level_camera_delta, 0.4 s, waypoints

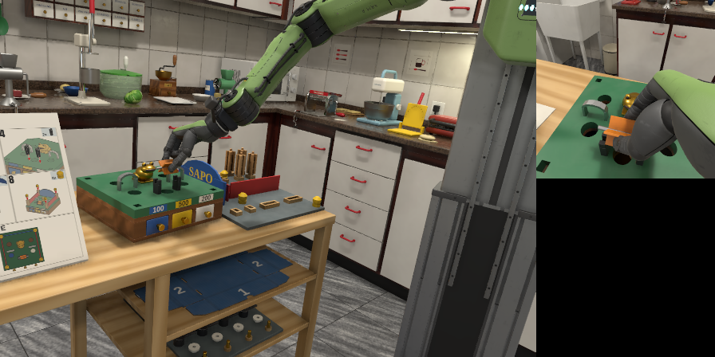R -206 279 977, -37 85 -36, -72 -2 69, 3, tips 16 34 124, 16 58 125, 6 45 62, -11 43 55. Base. Camera 1225, 3 28 96, 99 -12 0

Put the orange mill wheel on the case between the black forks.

R499522500500500500497t501510497i501491497m500500500r500500500 B500500500
